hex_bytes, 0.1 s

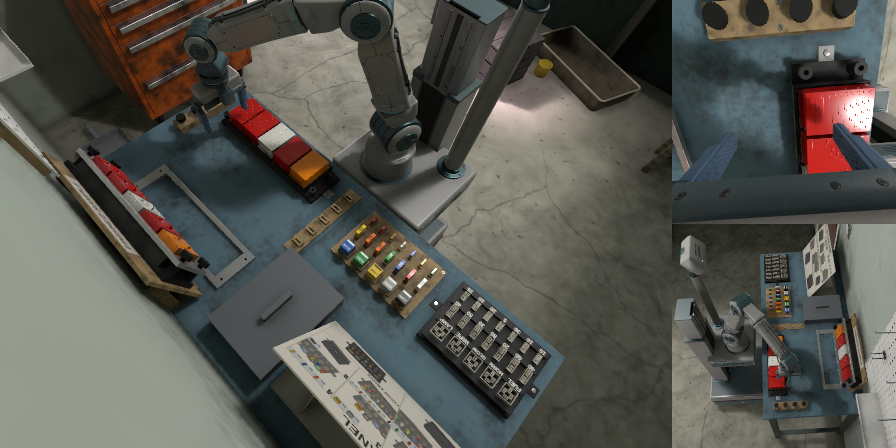R -253 773 724, 0 100 0, 70 -1 71, 108. Base. Camera 873, 4 88 47, 100 -5 0

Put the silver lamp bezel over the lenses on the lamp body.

7D66C2815800800800042800800800
